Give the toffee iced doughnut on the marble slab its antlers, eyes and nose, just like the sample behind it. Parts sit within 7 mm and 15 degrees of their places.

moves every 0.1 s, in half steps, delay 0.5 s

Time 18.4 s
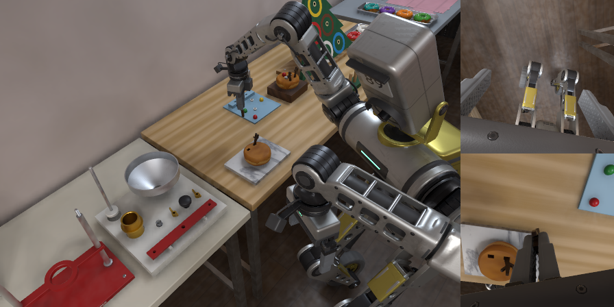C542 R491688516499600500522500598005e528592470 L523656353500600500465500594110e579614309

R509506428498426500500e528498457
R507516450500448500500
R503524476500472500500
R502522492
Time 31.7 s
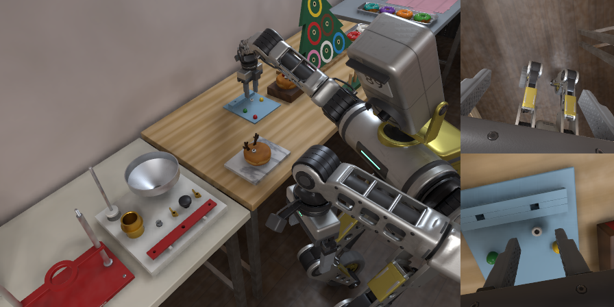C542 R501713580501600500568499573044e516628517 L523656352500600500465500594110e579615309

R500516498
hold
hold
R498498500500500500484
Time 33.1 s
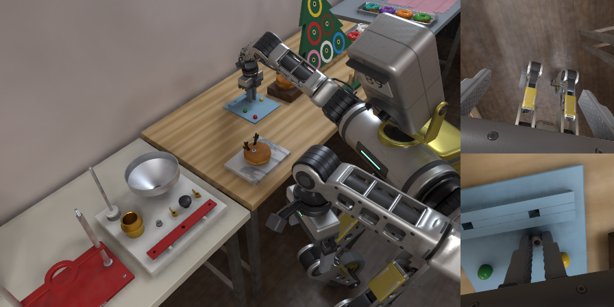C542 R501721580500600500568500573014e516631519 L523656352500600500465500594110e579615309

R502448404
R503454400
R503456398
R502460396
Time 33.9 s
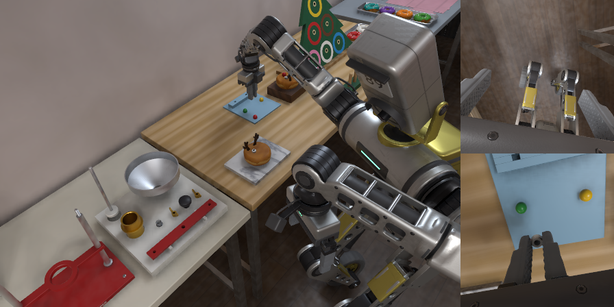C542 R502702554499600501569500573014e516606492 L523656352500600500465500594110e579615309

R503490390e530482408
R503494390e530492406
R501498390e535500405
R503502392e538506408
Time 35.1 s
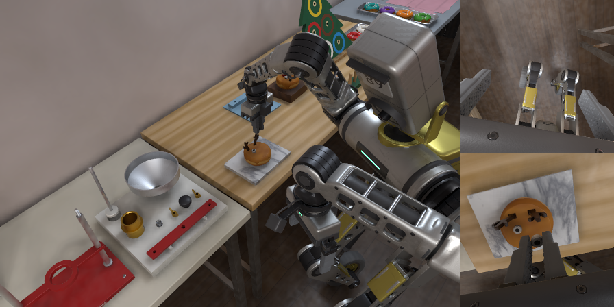C542 R504694490500600501569500573014e532598438 L523656352500600500465500594110e579615309

R500520500
R500542500
R500554500
R500554500
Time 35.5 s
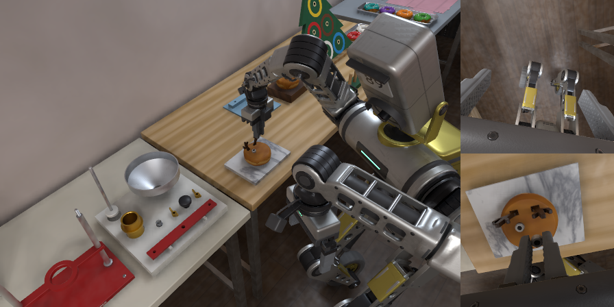C542 R504696489500600500569500573014e531598438 L523656352500600500465500594110e579615309

R500542500
R500526500
R500512500
hold
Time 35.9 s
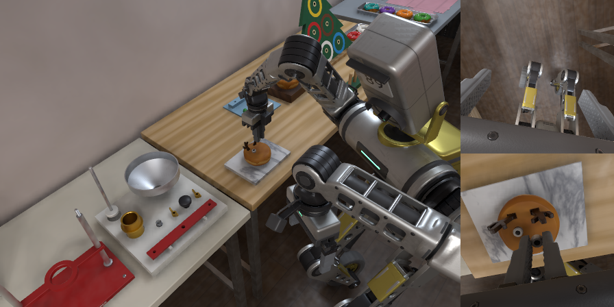C542 R504704489500600500569500573014e526599442 L523656352500600500465500594110e579615309

hold
hold
R500500500500500500504
hold
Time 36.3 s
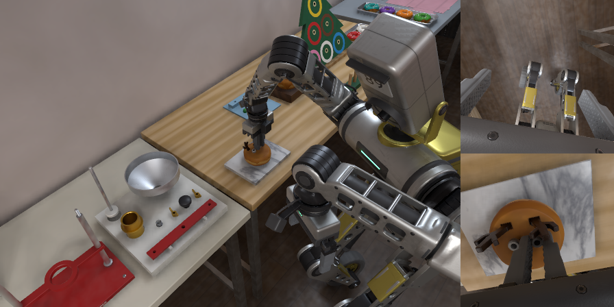C542 R504710489500600500569500573014e522601445 L523656352500600500465500594110e579615309

R500490500
R500474500
R500452500
R500430502
R498422518500500500526
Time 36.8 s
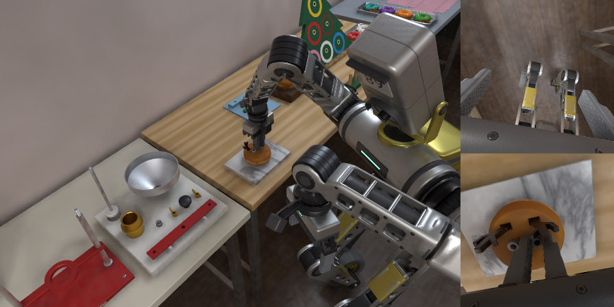C542 R504710489500600500569500573018e522601445 L523656352500600500465500594110e579615309

R498432547
R498456575e491482553
R498482594e473486580
R499502602e464496594
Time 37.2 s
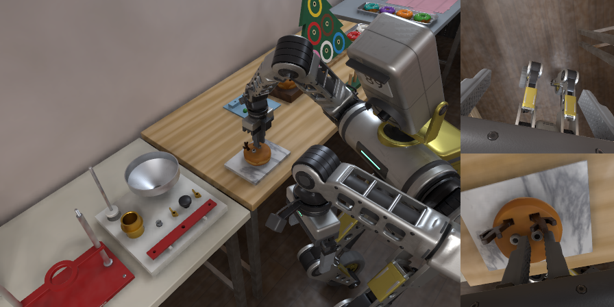C542 R504700490500600500568500573018e528599440 L523656353500600500465500594110e579615309

R498516604e461506598
R497526602e463514598
R498536598e465520599
R498546594e469528598
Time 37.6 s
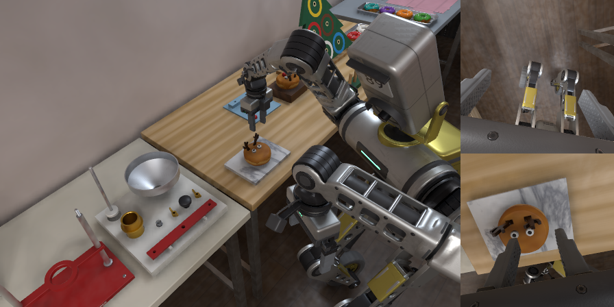C542 R504690501499600500569500573044e528595449 L523656352500600500465500594110e579614309

R499552592e473536597
R498554585e478542592
R497556581e482544584
R497552561e486542567
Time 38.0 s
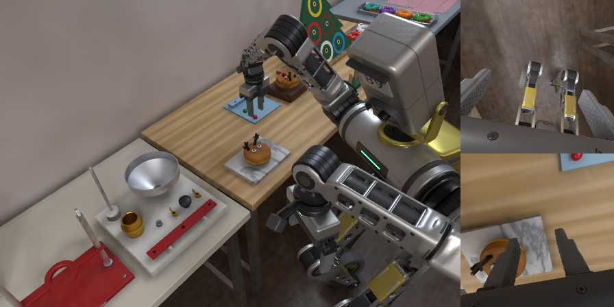C542 R503694523500600499569501573044e520598470 L523656352500600500465500594110e579615309

R499544533e491530541
R499528512e495516522
Re498506508
R498502500
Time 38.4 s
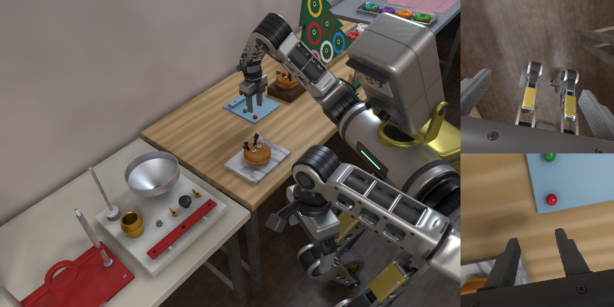C542 R503705542500600500568500573044e515606490 L523656353500600500465500594110e579615309

hold
hold
R500520500500500500488
R500538500
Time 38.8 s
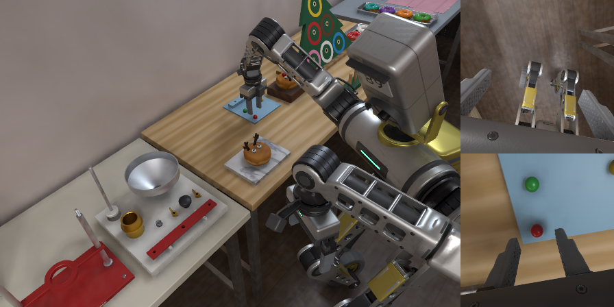C542 R503713549500600500568500573044e514611496 L523656352500600500465500594110e579614309

R500540500
R500530500
hold
R500504500
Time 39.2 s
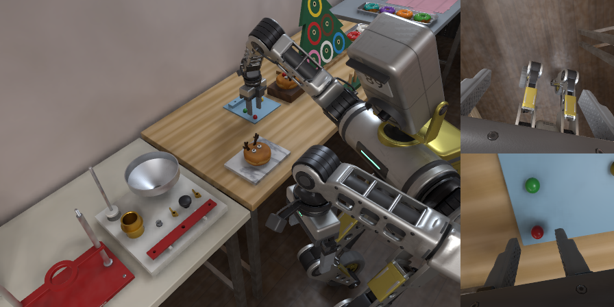C542 R502714549500600500568500573044e513611497 L523656352500600500465500594110e579615309

hold
R500500498500500500484
hold
hold
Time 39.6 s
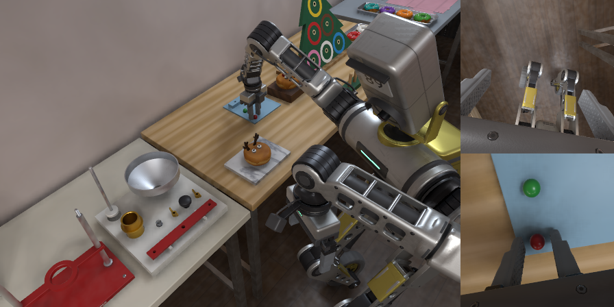C542 R502721549500600500568500573032e512615500 L523656352500600500465500594110e579615309

hold
hold
hold
R500478500
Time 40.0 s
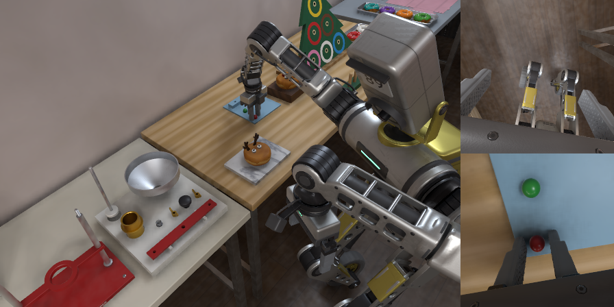C542 R502721549500600500568500573018e512614499 L523656352500600500465500594110e579615309

R499456494
R499440465
R501434437
R503432419
R505436411
R504444407
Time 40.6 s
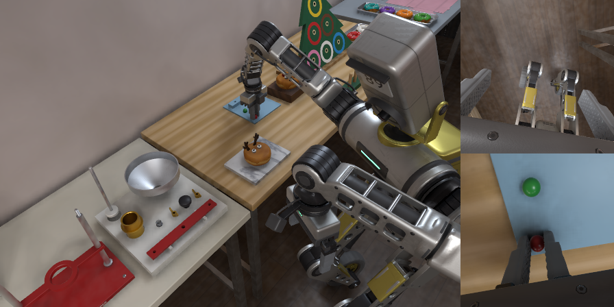C542 R502718549500600500568500573018e513612497 L523656353500600500465500594110e579615309

R502450402
R503458398
R504468395e542484399
R504480393e544492401
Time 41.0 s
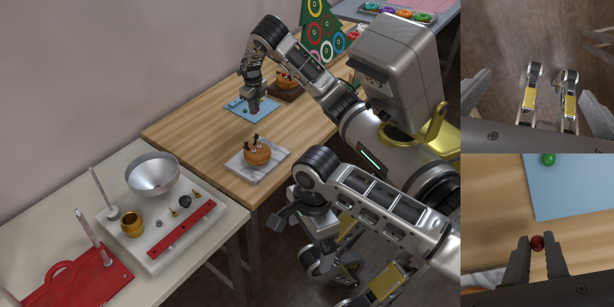C542 R503704535499600500568500573018e517601479 L523656352500600500465500594110e579614309

R503490390e545502403
R503498392e546510408
R502504402e544514419
R502516433
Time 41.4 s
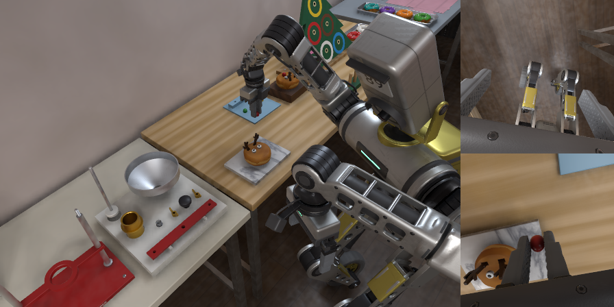C542 R504694513499600501568500573018e525596456 L523656352500600500465500594110e579615309

R501526465
R501520488
hold
hold
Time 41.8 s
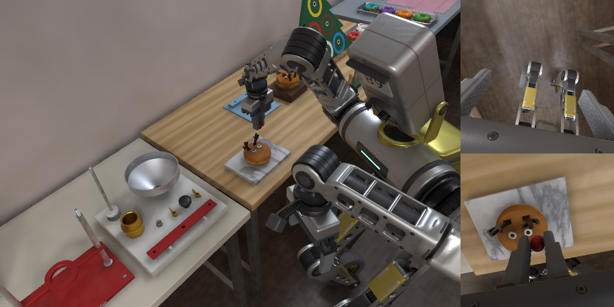C542 R505692490500600501568500573018e535597436 L523656352500600500465500594110e579615309

hold
hold
hold
R498522500
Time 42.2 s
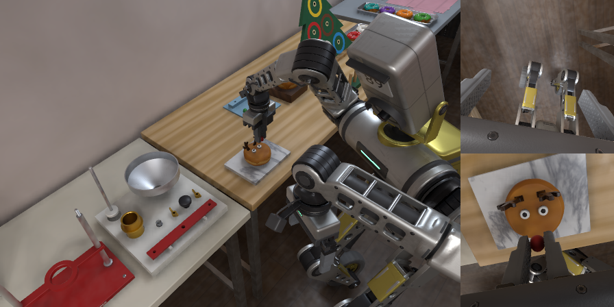C542 R505696483500600500569500573018e535599433 L523656353500600500465500594110e579614309

R498544500
R500556500
R502554500
R502542500
R500526500
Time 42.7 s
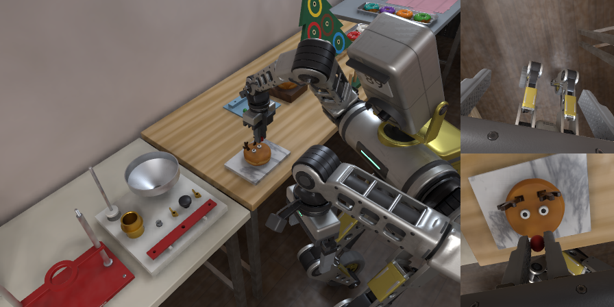C542 R505698483500600500568500573018e534599434 L523656352500600500465500594110e579615309

R500512500
hold
hold
R500500500500502500504
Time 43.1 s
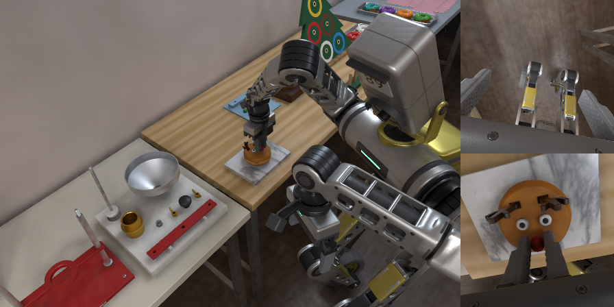C542 R505709483500600500568500573018e526601439 L523656353500600500465500594110e579615309

hold
R498496500
R498480500
R500460500
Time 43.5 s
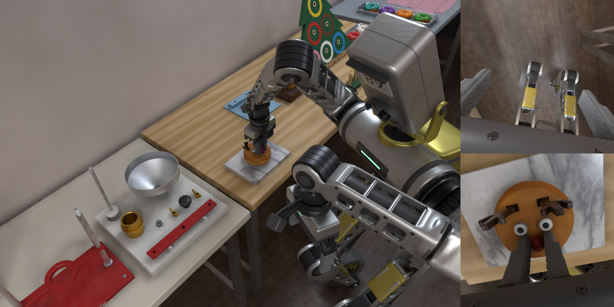C542 R505710484500600500568500573018e525601440 L523656352500600500465500594110e579615309

R500432502
R497410505500498500540
R495400513500498498540e554480485
R492404519498500498540e551470511
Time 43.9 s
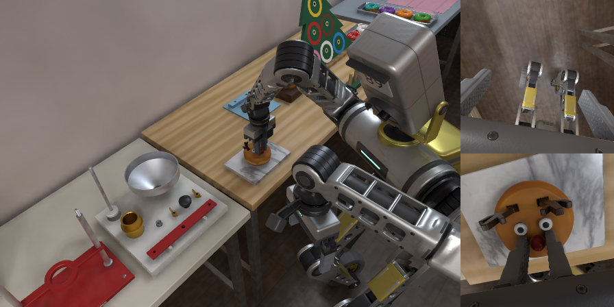C542 R505709483500600500569500572022e526601439 L523656353500600500465500594110e579615309

R492424519500502500536e537476518
R495448515500500500500
R498474508
hold
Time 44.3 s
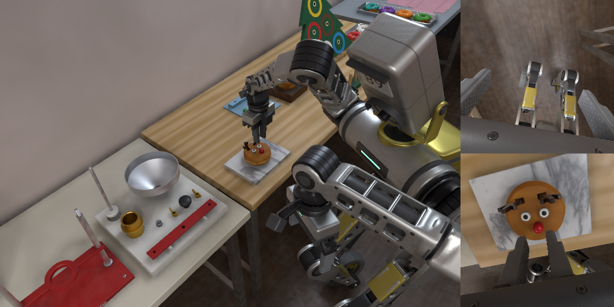C542 R504691485500600500568500573054e537598433 L523656352500600500465500594110e579614309

hold
hold
hold
hold
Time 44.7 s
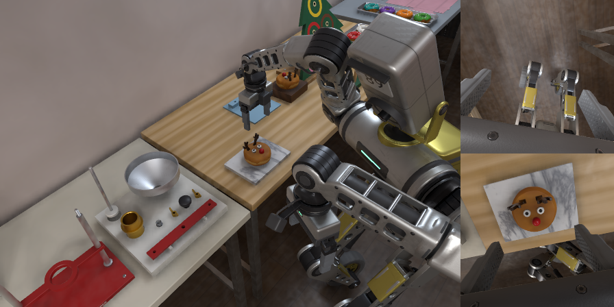C542 R503679488500600500569500573090e543594435 L523656352500600500465500594110e579615309

hold
hold
hold
hold
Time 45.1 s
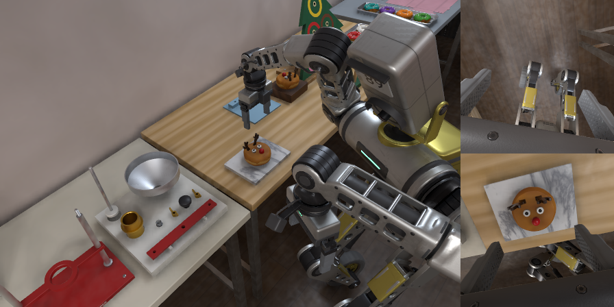C542 R503679488500600500569500573090e543594435 L523656352500600500465500594110e579615309

hold
hold
hold
hold
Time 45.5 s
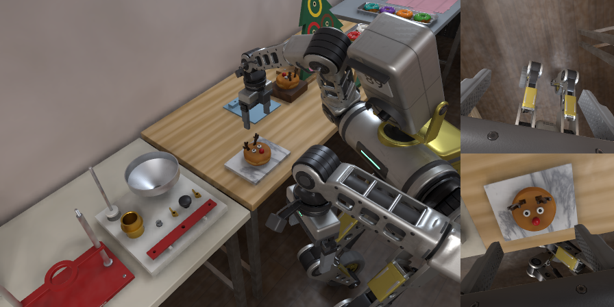C542 R503679488500600500569500573090e543594435 L523656352500600500465500594110e579615309

done
